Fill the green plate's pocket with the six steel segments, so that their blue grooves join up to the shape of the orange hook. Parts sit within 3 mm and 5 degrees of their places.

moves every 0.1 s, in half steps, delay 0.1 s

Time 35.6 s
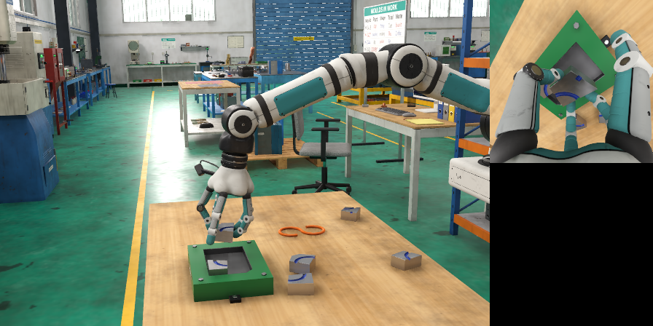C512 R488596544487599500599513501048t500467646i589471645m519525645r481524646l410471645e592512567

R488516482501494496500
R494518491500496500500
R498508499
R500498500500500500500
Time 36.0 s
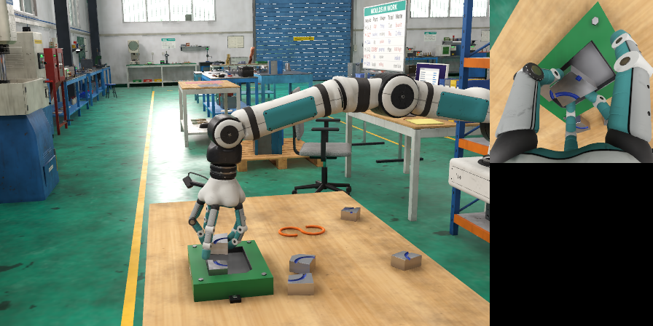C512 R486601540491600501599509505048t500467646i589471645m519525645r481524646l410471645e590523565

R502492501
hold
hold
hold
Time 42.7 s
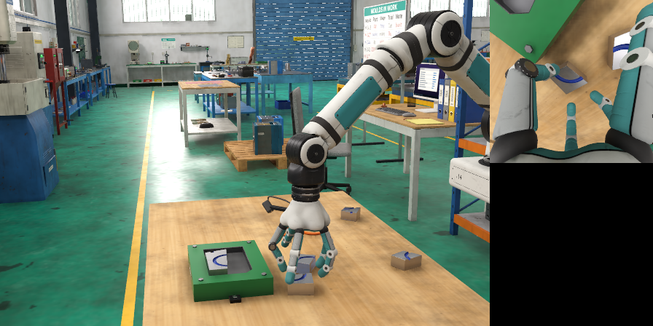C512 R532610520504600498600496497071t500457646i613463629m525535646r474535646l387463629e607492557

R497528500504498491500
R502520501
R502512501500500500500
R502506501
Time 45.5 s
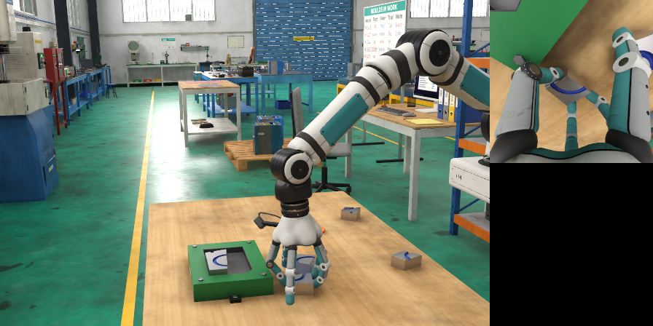C512 R531616520508600500600492497053t500465646i590470645m519528645r481528646l407470644e604498555

Ri498501501r503487496l504501502
R503492502
R502480501500502500500
R499464504499504502500m497488496
R491450509497516508500
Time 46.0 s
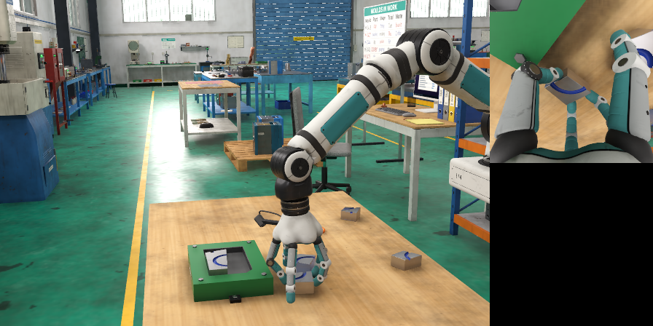C512 R531613520508600499600492496053t500465646i589471645m519528645r480528646l410471645e605496556

R487442515495530514500
R482444519491540523500m498488496r503486495
R478454521488546531500
R477462523484550533500
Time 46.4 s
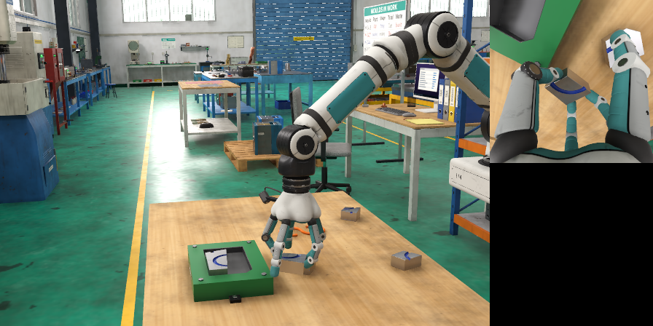C512 R526603523491599493594506468053t500464646i589471645m519528645r480528646l410471645e612485561

R474464523481554531500
R471466526476558527500
R469468527474562523500m498487496r502486495
R465468529471566516500
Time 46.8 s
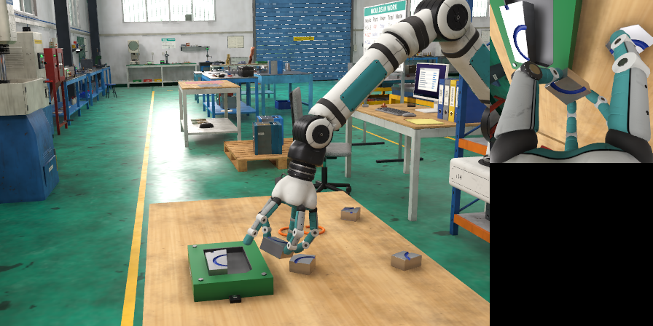C512 R519596528467593487569515429053t500464646i589471645m520528645r481528646l410471645e617478566

R461470531470570508500
R457474533468572500500
R457476533469572495500m498487496r501485495
R458480532470572494500
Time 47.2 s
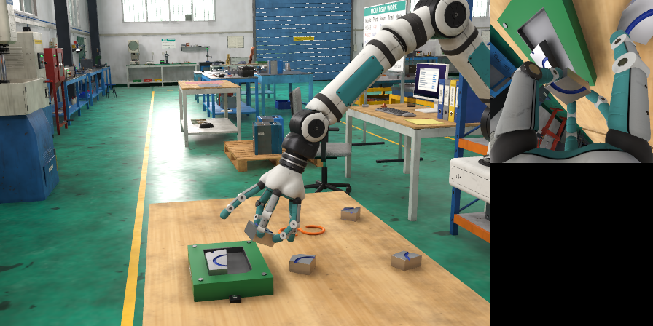C512 R509591534458590486522495403053t500464646i589471645m520528645r481528646l410471645e616478569

R457482533469572495500
R457486533467572494500
R457490533469572492500
R458492532470572491500
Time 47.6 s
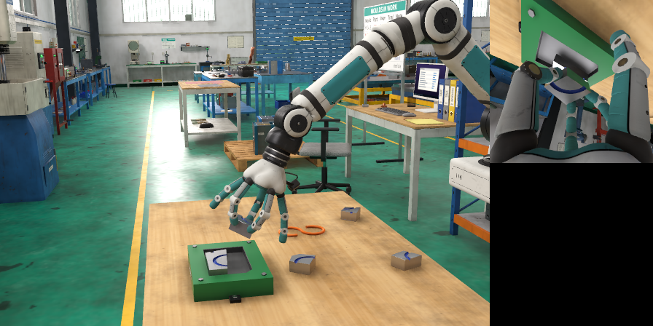C512 R499589541456589489468473409053t500464646i589471645m520527645r480527646l410471645e612481571

R459496530472570485500m499488496r500486495
R459500530476568478500
R461504527481562474500
R465508525488556472500
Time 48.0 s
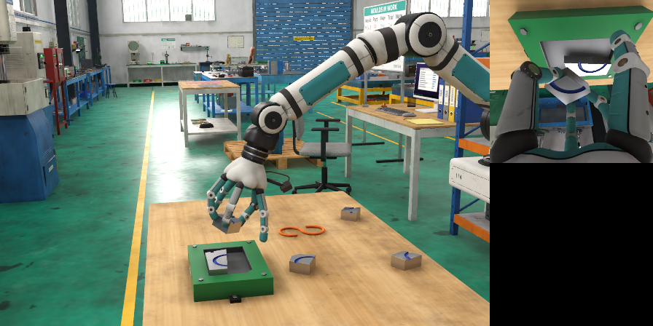C512 R490591547466594493424468443053t500463646i589471645m520527645r480526646l410471645e603491572

R469510522492550473500
R474512519496542475500
R480512515496536478500m500488497r500487496
R484514513498528482500
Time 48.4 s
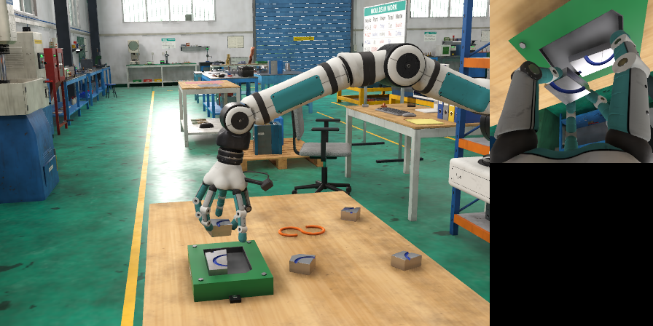C512 R485594551484599497405484473053t500463646i589471645m520527645r480526646l410471645e593509571

R487516511499520487500
R494518508500514493500
R499518504500508497500
R500510503500504500500m501488496
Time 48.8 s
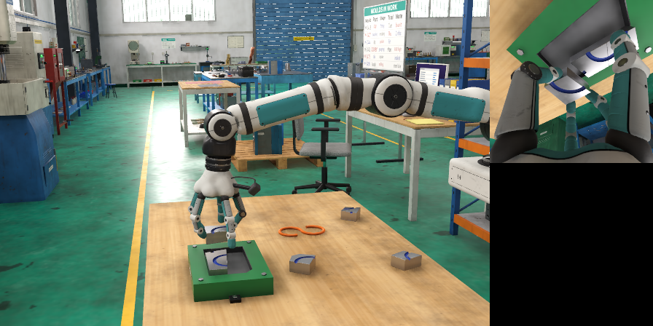C512 R483600552491600498402491484053t500463646i589471645m520527646r480527646l410471645e588523571

hold
R503496502
hold
hold
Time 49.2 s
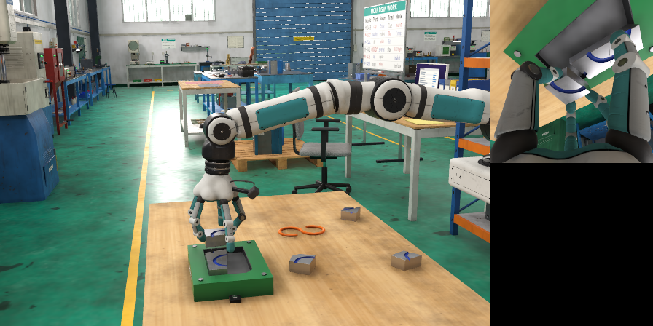C512 R482601552491600499402491485053t500463646i589471645m520527645r480527646l410471645e588524571

hold
Rm502488496r499486495
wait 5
R505494503r498487496
hold
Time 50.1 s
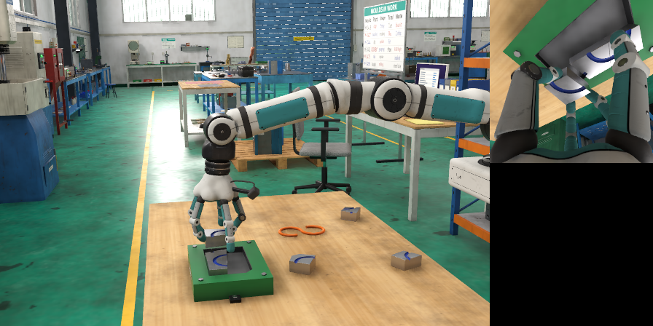C512 R482601552491600499402491485053t500463646i589471645m520527645r480526646l410471645e588524571

hold
hold
R502498501501500498500
R503502500502498497500
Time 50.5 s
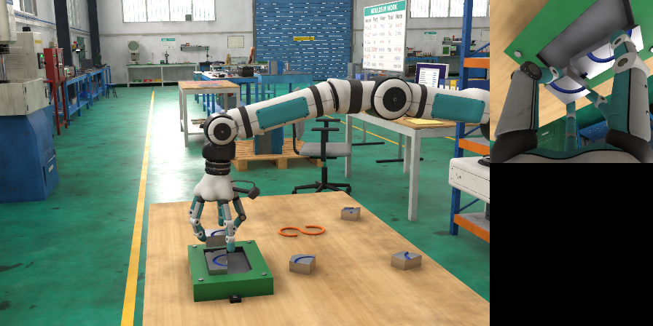C512 R482601553491600499402491485053t500463646i589471645m520527645r480526646l410471645e588525571

R503506500
R504504501
R504504501500500500500t500519492m503488497
R506504499
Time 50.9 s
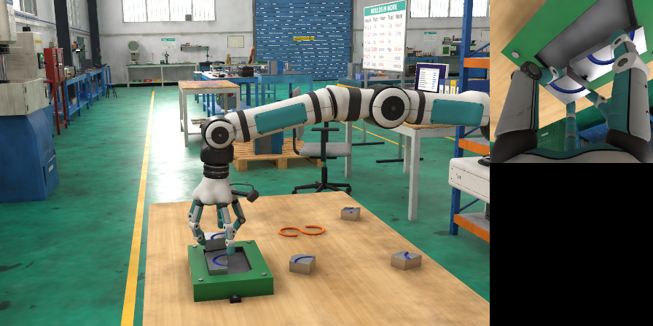C512 R482603552493600500402493484053t500463646i589471645m520527645r480526646l410471645e587529571

R504504498
R505504496
R506504499
R506504499
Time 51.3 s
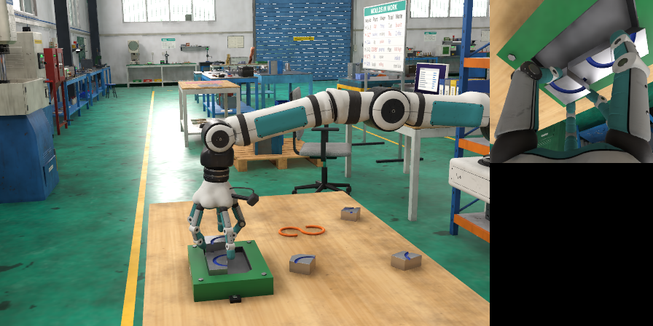C512 R482605551493600500402493484053t500463646i589471645m520527645r479526646l410471645e587530570

R504506501
R502506501
R500504503
hold
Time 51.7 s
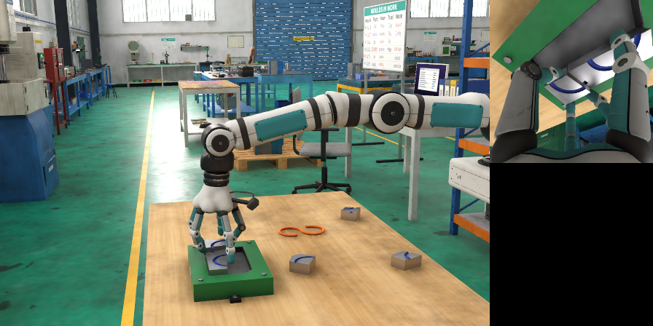C512 R482607551493600500402493484053t500463646i589471645m520527645r479526646l410471645e587533570

hold
hold
hold
Rt500516494m500491498r501491498
Rt500506498m501496499r499496499
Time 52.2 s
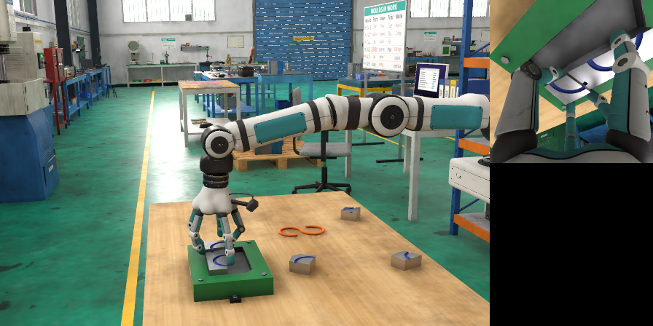C512 R482608551493600500402493484053t500463646i589471645m520527646r479526646l410471645e587534570

Rt500499500m501500500r499500500
R504490501
R506482502t500499500m500501500r500501500
R506478502500496500500m501502500r499502500
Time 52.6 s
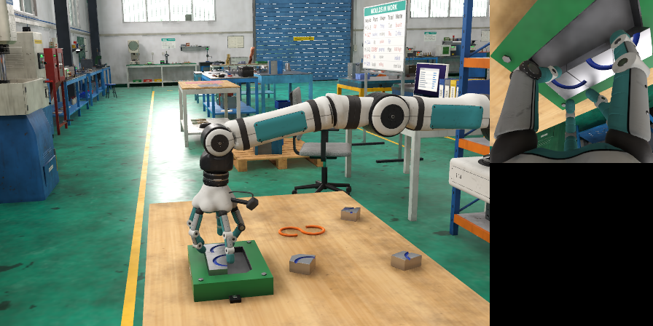C512 R482606551492600500402492484055t500462646i589471645m521527646r478526646l410471645e587532570

R509476501500490500500t500497500i508497496m502505500r498505500l492498496
R516476502499486504500t500494500i513496492m504507500r496507500l487496492
R520476502499482512500t500496500i516495490m504506501r497507501l487496492
R523476502500478514500t500497500i515495489l488496491
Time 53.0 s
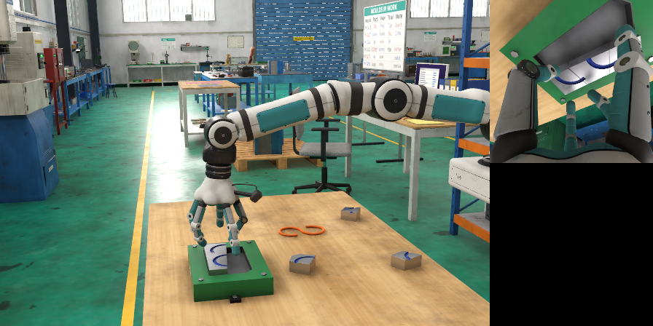C512 R484601551488599498404488474067t500457647i600468639m524533646r476532646l400468639e590517571

R526478501500474517500i511496492l488496491
R529480501501468523500i508498494
R536478501505460528500i504499496m500501500l494498495
R544478500508454530500
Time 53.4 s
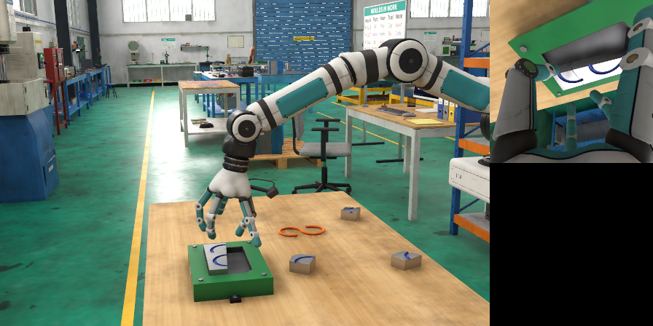C512 R490597551472596495417474452070t500456647i612464630m525534647r475535647l388464630e599497572

R550478499513446526500i502499498
R554480499520438524500i502499498l498499498
R559482500523434519500
R563484498528430512500i502499498
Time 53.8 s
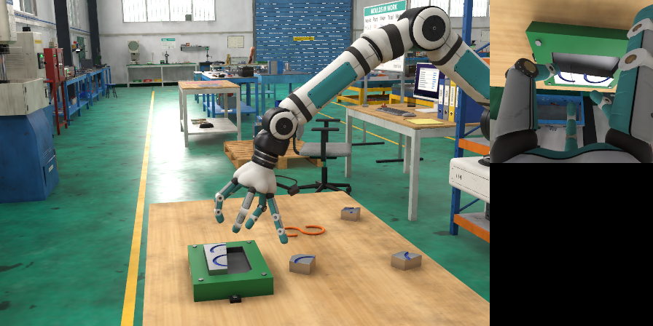C512 R501592550458590492452470417071t500456647i611464631m525535647r475535647l388463630e611481573

R563488498533428509500l499500499
R563492498534426507500i501500499
R564494499534426504500
R564496499534426504500
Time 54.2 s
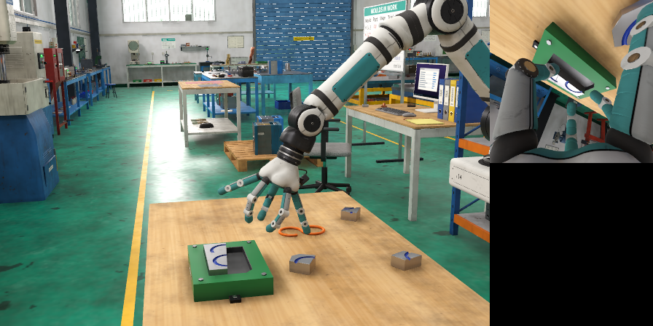C512 R514591549457590491506492400071t500456647i612463629m525535647r475535647l387463629e621473574

R563500498533426502500
R563506498533426499500
R562510500532426496500
R560516498530426492500
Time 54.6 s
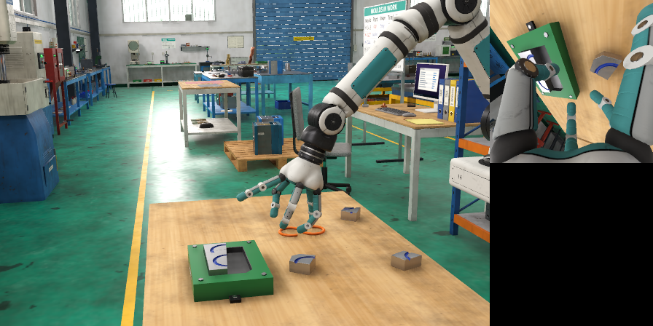C512 R528592548462592491558516420071t500456647i613464629m525535647r475535647l387463629e627469574

R556522498527432490500
R547528499523442489500
R534530500516456492500
R522530501510474497500
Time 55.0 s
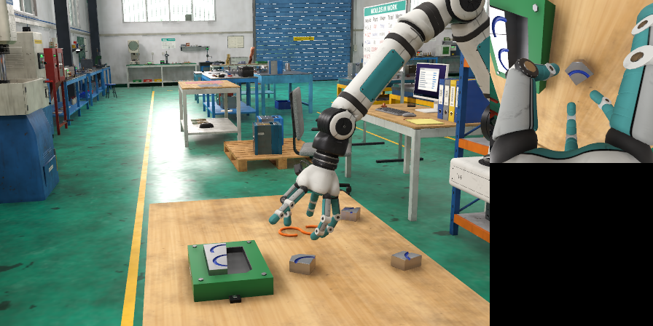C512 R538598548473596493587522456071t500456647i613464629m525535647r475535647l387463629e627469573

R510522503503488500500
R505508503
R502500504500500500500
R502498501
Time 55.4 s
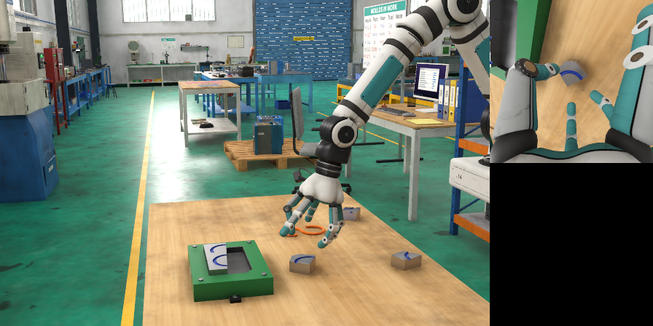C512 R539601548473596493590522462071t500456647i613464629m525535647r475535647l387463629e626470573

hold
hold
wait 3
R499498502
hold
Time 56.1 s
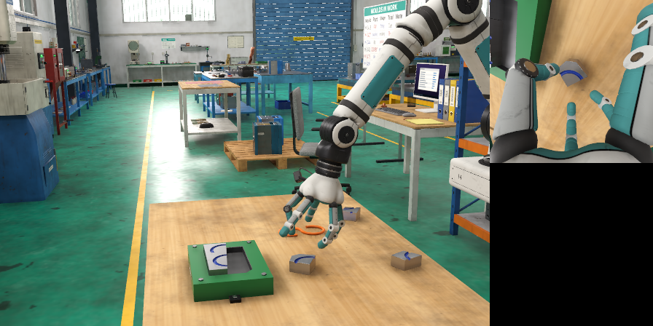C512 R539601548473596493590522461071t500456647i613464629m525535647r475535647l387463629e626470573

R500498503
hold
hold
R499506502501500496500
R497516500503500490500
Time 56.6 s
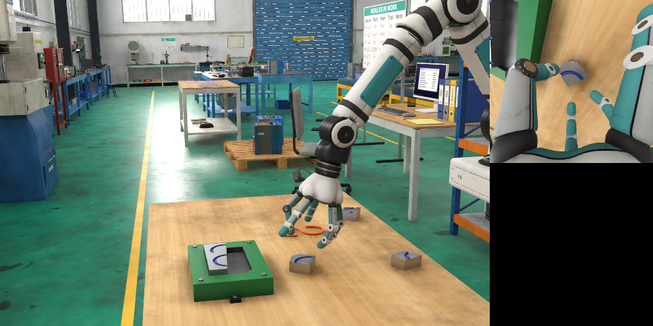C512 R539602548474596493590521462071t500456647i613464629m525535647r475535647l387463629e625470572

R492524501504500481500
R486526500506500475500
R484530498508500471500
R487530498507498473500
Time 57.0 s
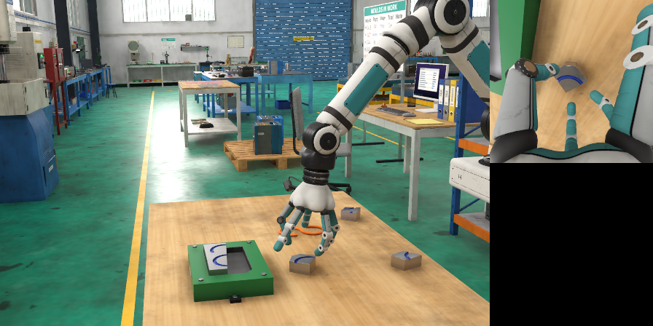C512 R536608547492600498592507462071t500456647i613464629m525535647r475535647l387463629e615479570

R491528499504498483500
R496526502502500494500
R502520501
R502510501
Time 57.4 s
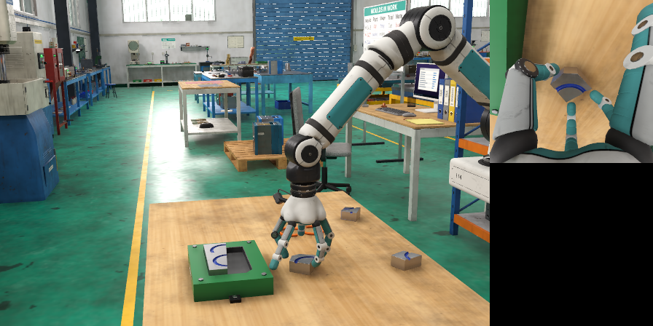C512 R535614547500600500593500463071t500456647i613464629m525535647r475535647l387463629e609485568

R503504502
hold
hold
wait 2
Rt500503500m498497500r502497500
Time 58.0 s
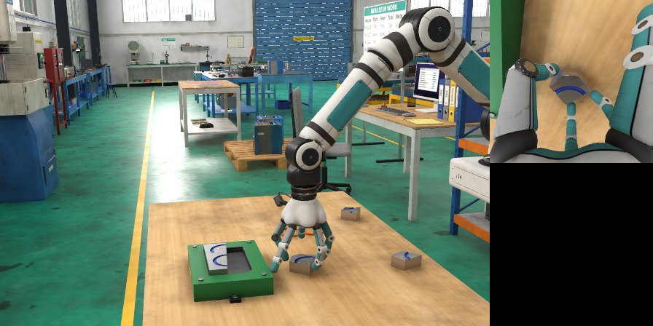C512 R535615547500600500593500463071t500456647i613464629m525535647r475535647l387463629e609485568

Rt500507500m496494500r504494500
Rt500510500m494492500r506491500
Rt500510500m497496500r503495500
Rt500502500m497496500r503495500
Rt500504498m498497499r502496498l501500501
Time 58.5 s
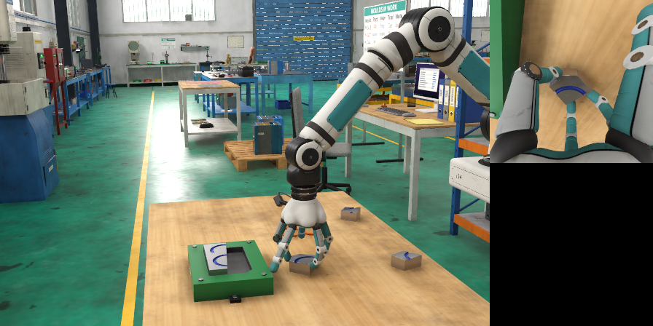C512 R535615547500600500593500463057t500463647i613464629m521530647r479529648l387463629e609485568

Rt500510496i496501504m495492497r506491496l504501504
Rt500518493i494502505m492488495r509487494l506502505
R500498503t500519492i494502505m492487494r509486494l506502506
Rt500519492i494502505m492487494r508486494l507502506
Ri494502505m493486494r507485494l506502505
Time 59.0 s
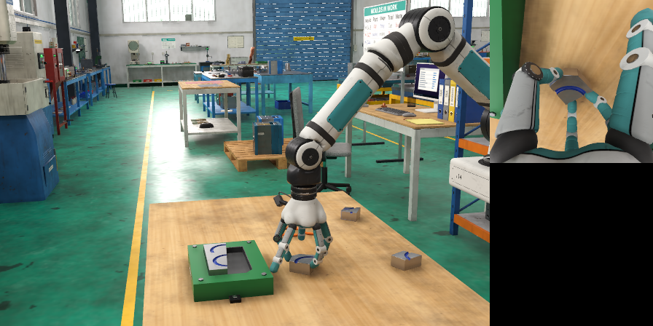C512 R535615547499600499593500463052t500465646i607465634m519528646r482528646l388464630e609485568

Ri494502505m494486494r506485494
Ri494502504m495486495l506502505
R502490501i494502504r505485494
R502476501501502498500
